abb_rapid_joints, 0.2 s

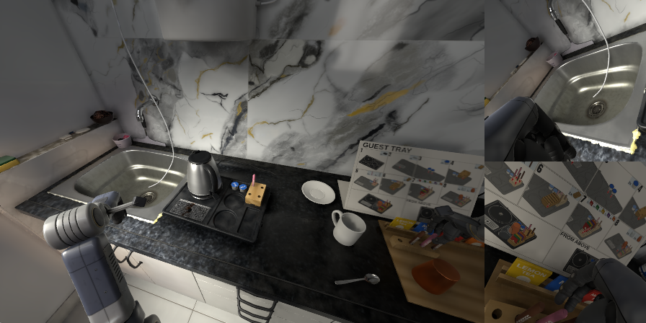R joints 86 51 -49 82 40 -76 1, 429 -608 953, 2 -1 -100, 86 -51 3, 22, tips 15 28 124, 24 65 126, 6 64 126, -10 41 66, -21 39 59. L joints 17 19 13 124 -5 -91 -2, 442 394 1007, 21 13 -97, -83 -50 -25, 0, tips 21 -44 80, 17 -48 125, 6 -44 74, -10 -40 66, -22 -39 60. Torso joints 598. Base. Camera 119 1 1474, 80 2 -61, 3 -100 0
T_ROB_R: MoveAbsJ [86.0,51.0,-49.4,82.2,39.9,-75.9,0.8], vmax, fine, tool0;
T_ROB_R: g_MoveTo 21.6;
T_ROB_R: Set_thumb [15.4,28.2,124.1];
T_ROB_R: Set_index [24.0,65.0,125.5];
T_ROB_R: Set_middle [5.8,64.5,125.5];
T_ROB_R: Set_ring [-9.8,40.5,65.8];
T_ROB_R: Set_little [-21.5,38.9,59.4];
T_ROB_L: MoveAbsJ [16.7,19.2,12.7,124.0,-4.6,-91.2,-1.6], vmax, fine, tool0;
T_ROB_L: g_MoveTo 0.0;
T_ROB_L: Set_thumb [20.6,-44.4,80.0];
T_ROB_L: Set_index [17.2,-47.8,124.5];
T_ROB_L: Set_middle [5.8,-43.6,74.3];
T_ROB_L: Set_ring [-10.3,-40.5,66.4];
T_ROB_L: Set_little [-22.2,-38.7,59.7];
Set_torso [598.2];
Set_base [0.0,0.0,0.0];

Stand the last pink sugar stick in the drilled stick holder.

T_ROB_R: MoveAbsJ [86.3,49.8,-49.8,82.0,39.3,-74.8,0.2], vmax, fine, tool0;
T_ROB_R: g_MoveTo 14.0;
T_ROB_R: Set_thumb [15.3,30.5,124.1];
T_ROB_R: Set_index [24.0,59.0,125.5];
T_ROB_R: Set_middle [5.8,59.5,125.5];
T_ROB_R: Set_ring [-9.9,40.8,65.1];
T_ROB_R: Set_little [-21.5,39.0,59.4];
T_ROB_L: Set_thumb [21.1,-44.2,80.3];
T_ROB_L: Set_index [17.5,-48.2,124.6];
T_ROB_L: Set_ring [-10.3,-40.4,66.7];
T_ROB_L: Set_little [-22.1,-38.6,59.6];
Set_base [0.0,-0.1,0.0];
